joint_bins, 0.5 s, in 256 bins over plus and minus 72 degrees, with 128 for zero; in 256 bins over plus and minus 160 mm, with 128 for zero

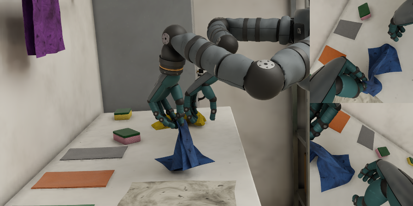R joints 96 18 -99 116 63 -90 113, 397 4 112, -12 6 -99, 97 -23 -13, 42, tips 14 18 124, 22 76 126, 4 75 126, -12 75 122, -28 77 109. L joints 69 42 -54 95 75 -96 13, 457 163 142, -33 14 -93, -78 51 36, 0, tips 15 -41 124, 21 -54 126, 4 -51 125, -13 -47 121, -28 -49 109. Torso joints 774. Camera 380 1201 401, 13 -97 -19, -99 -11 -8

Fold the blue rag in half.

123 120 116 111 106 145 117 109 128 128 128 127 127 127 128 128 128 128 128 128 128 128 128 126 132 131 134 125 130 145 1 128 128 128 128 128 128 128 128 128 128 128 128 128 128 128 126
